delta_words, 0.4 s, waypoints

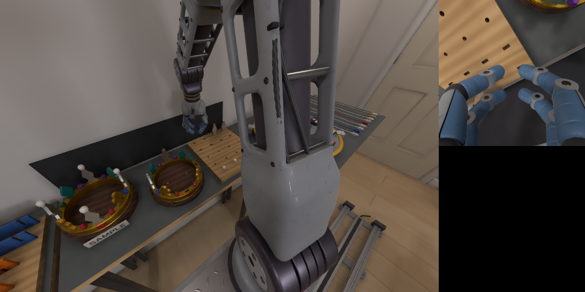R -104 368 552, -2 99 15, -100 -1 -10, 17, tips 18 -16 147, 18 17 147, -18 17 147, -18 -16 146. Camera 487, 0 65 76, 100 0 0

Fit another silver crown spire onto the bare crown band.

R right 54 down 11 away 104 tipaway 1 ccw 27 close 1t500500500i500500500m500500500r500501500
